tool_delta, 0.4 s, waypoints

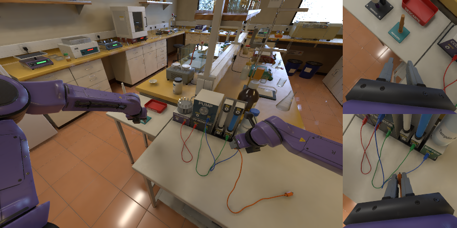R 283 469 348, -9 90 43, 98 0 21, 13. L -174 487 532, -2 88 48, 100 0 5, 36. Base. Camera 1423, 0 64 77, 100 0 0

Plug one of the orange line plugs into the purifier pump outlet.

R592442540480519536487 L500500500 B500500500
